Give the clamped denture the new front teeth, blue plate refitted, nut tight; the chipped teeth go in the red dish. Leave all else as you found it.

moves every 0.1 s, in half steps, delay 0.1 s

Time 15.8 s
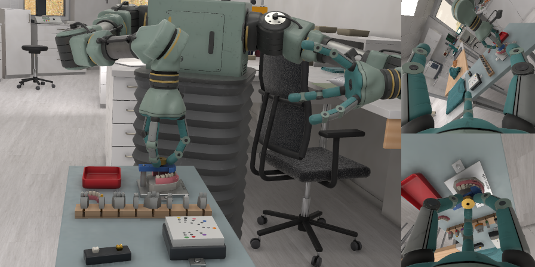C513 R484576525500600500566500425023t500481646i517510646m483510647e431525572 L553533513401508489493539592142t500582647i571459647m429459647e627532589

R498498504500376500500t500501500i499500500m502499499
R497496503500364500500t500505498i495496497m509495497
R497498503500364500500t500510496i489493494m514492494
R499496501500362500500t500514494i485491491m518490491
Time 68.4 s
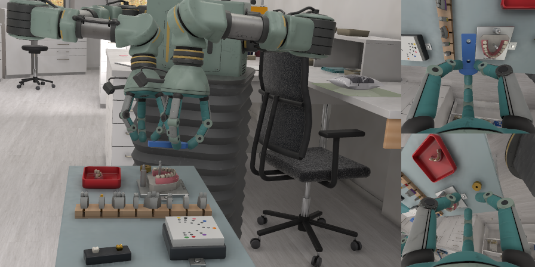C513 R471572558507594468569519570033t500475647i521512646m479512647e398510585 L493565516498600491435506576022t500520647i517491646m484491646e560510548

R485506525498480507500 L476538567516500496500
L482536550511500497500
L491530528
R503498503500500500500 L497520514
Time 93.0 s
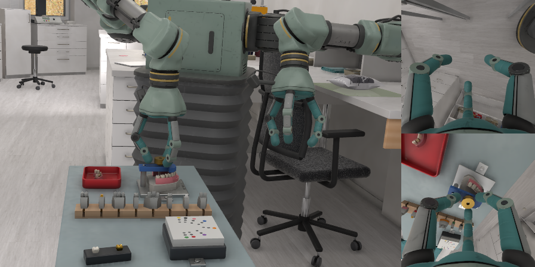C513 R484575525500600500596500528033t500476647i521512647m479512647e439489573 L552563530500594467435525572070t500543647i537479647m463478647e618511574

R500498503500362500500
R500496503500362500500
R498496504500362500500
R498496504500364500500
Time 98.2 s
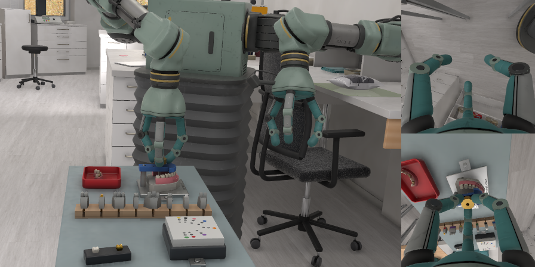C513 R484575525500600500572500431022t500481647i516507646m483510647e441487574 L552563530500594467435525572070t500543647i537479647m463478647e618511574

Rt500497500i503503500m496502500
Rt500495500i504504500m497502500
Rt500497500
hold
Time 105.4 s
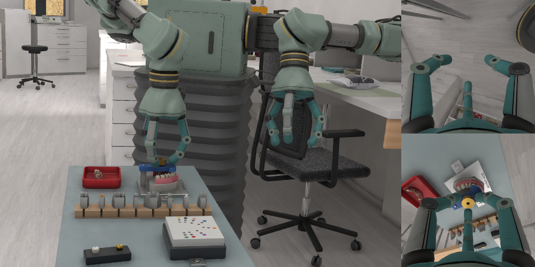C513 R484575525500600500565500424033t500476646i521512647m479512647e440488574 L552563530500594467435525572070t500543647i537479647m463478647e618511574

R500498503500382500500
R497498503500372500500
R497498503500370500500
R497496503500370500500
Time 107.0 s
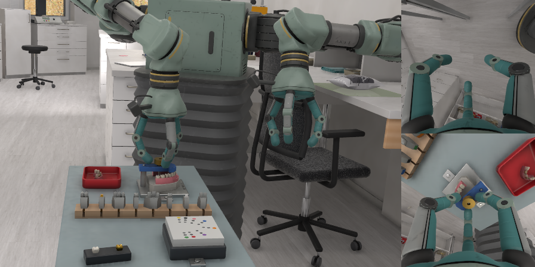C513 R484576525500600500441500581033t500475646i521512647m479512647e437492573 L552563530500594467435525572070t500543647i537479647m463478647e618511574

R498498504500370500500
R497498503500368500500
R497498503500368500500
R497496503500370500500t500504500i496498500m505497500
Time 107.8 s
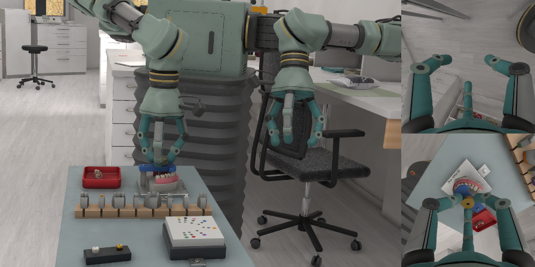C513 R484576525500600500419500441024t500480646i517510647m483510647e436493573 L552563530500594467435525572070t500543647i537479647m463478647e618511574

R500498503500532500500t500505500i500499500
R500498503500586500500t500506497i491494495m509495496
R498498504500620500500t500512494i483490490m519490490e510500499
R497498503500632500500t500517490i476487484m525485484
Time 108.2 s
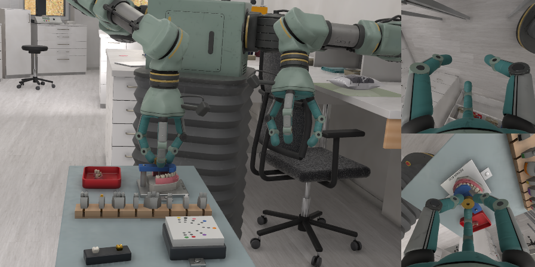C513 R484576525500600500409500459021t500482647i516509647m484510647e437493573 L552563530500594467435525572070t500543647i537479647m463478647e618511574

R498496504499634499500t500516491i477487485m523485485
R500496503497634500500m521485486
R500496503497634500500i478488486
R500496503500634500500
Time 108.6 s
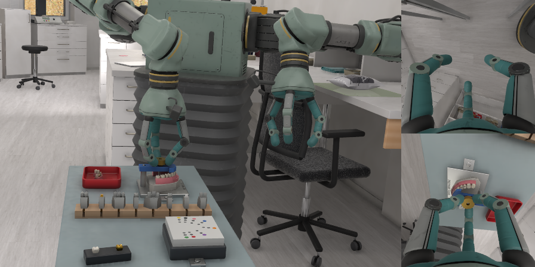C513 R484576525500600500408500538019t500483646i515509646m486510646e437492573 L552563530500594467435525572070t500543647i537479647m463478647e618511574

R500496503500634500500
R500496503500634500500
R500496503499634499500
R500496503499634499500i477489486m520484486
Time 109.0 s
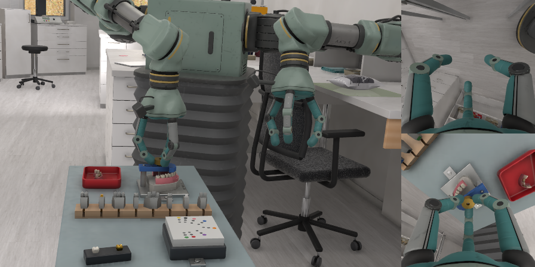C513 R484576525500600500474500596019t500483646i515509646m486510646e438492573 L552563530500594467435525572070t500543647i537479647m463478647e618511574

R499494501499632499500e508496500
R499494501500632500500
R499494501499634501500
R499496501499634501500
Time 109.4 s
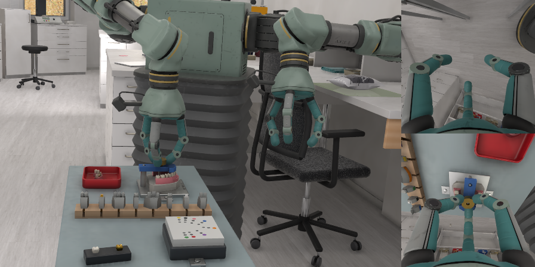C513 R484576525500600500551500586019t500483646i515509646m486510646e439491573 L552563530500594467435525572070t500543647i537479647m463478647e618511574

R499496501497634500500
R499494501499634499500
R499494501499634499500
R497494503500626500500t500514493i480492489m516485489
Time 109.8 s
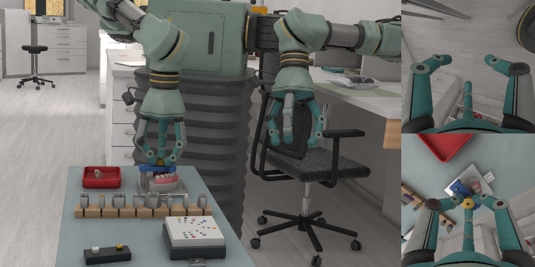C513 R484576525500600500598500522019t500482646i516508646m487510646e439490573 L552563530500594467435525572070t500543647i537479647m463478647e618511574

R497494503500590500500t500512494i481494491m512485491
Rt500514493i478494489m513483489
Rt500516492i476493487m515481488
Rt500517491i475493486m516480487
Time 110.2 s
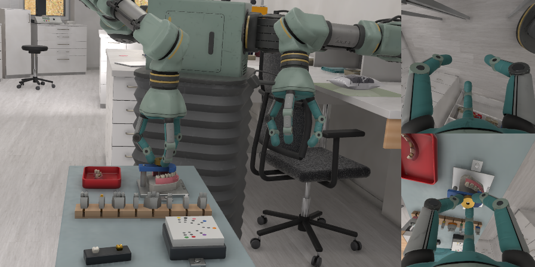C513 R484576525500600500599500483019t500482646i516507646m487511646e440489573 L552563530500594467435525572070t500543647i537479647m463478647e618511574

hold
Rt500513494i481493490m514488491
Rt500505498i493498497m504495497
R498496504500500500500t500499500i501500500m499500500
Rt500498500i502501500m498500500
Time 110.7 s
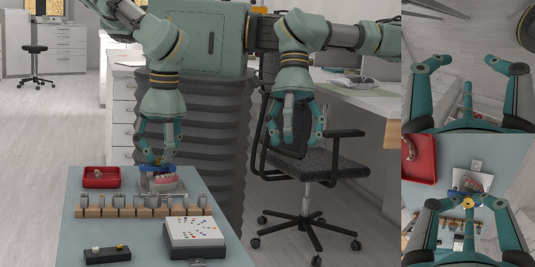C513 R484576525500600500599500483020t500482646i517507647m487512646e439489573 L552563530500594467435525572070t500543647i537479647m463478647e618511574

R498494504t500496500i502501500m497501500
R498488504t500496500i503502500m496501500
R497478506t500488500i510507500m486505500
R488464511497496500500t500481500i516511500m480508500
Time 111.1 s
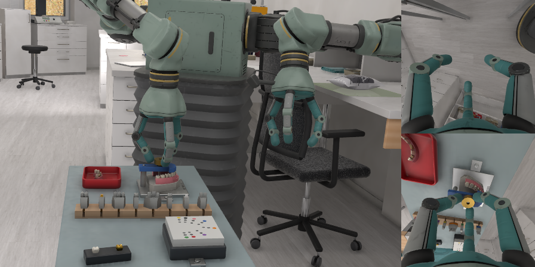C513 R484575525500600500599500483028t500477646i520509647m484513646e439488574 L552563530500594467435525572070t500543647i537479647m463478647e618511574

R473456521493490501500t500482500i516511500m481508500
R447456537487478501500
R424464556483466502500i506504500
R403472570479456504500m498501500
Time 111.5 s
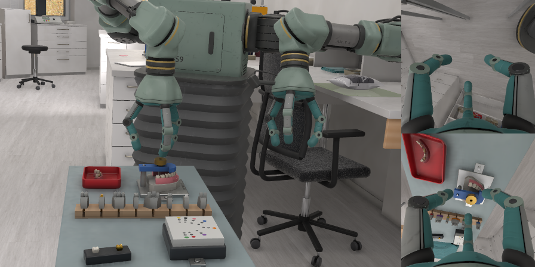C513 R477567530499600494600500494068t500458646i536520647m464521646e429480578 L552563530500594467435525572070t500543647i537479647m463478647e618511574

R396478577477450508500i501501500
R393480579476448509500
R395480581477450511500e389466572
R398482578478452512500e384488575
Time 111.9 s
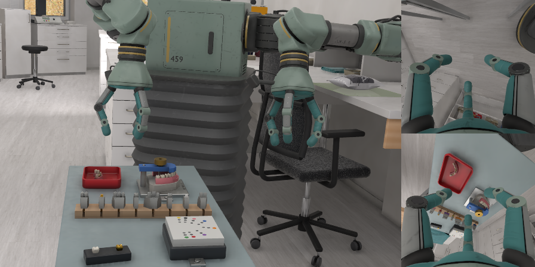C513 R460564541499598480598505521069t500457646i537521647m463522646e409470590 L552563530500594467435525572070t500543647i537479647m463478647e618511574

R405484571480456514500e379514573
R422488557484464512500e399526563
R445488541488474508500e434520546
R470494523494486506500e467508526
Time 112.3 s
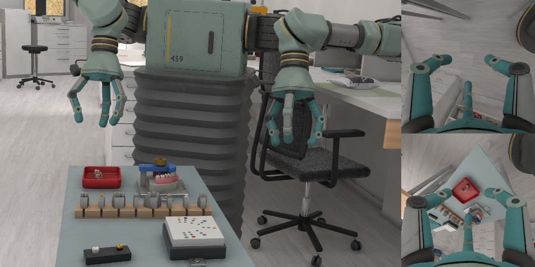C513 R444562552499595468589516544069t500457646i537521647m463522646e391472602 L552563530500594467435525572070t500543647i537479647m463478647e618511574

hold
hold
hold
hold
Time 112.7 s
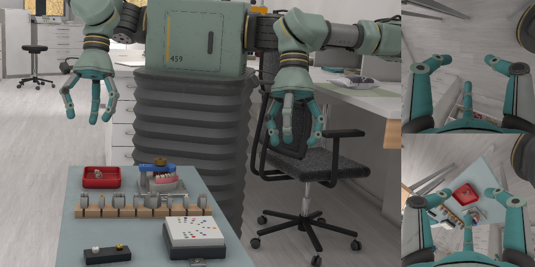C513 R442561553498594467586518547069t500457646i537521647m463522646e389472604 L552563530500594467435525572070t500543647i537479647m463478647e618511574

hold
hold
hold
hold
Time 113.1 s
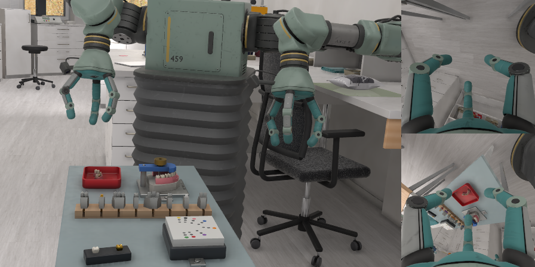C513 R442561553498594467586518547069t500457646i537521647m463522646e389472604 L552563530500594467435525572070t500543647i537479647m463478647e618511574

hold
hold
hold
hold
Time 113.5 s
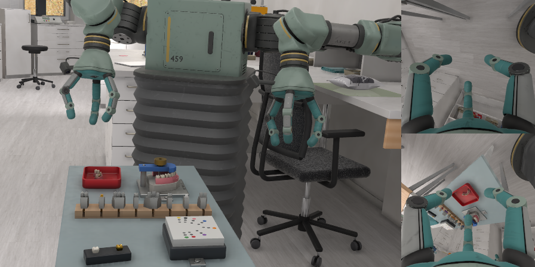C513 R442561553498594467586518547069t500457646i537521647m463522646e389472604 L552563530500594467435525572070t500543647i537479647m463478647e618511574

done
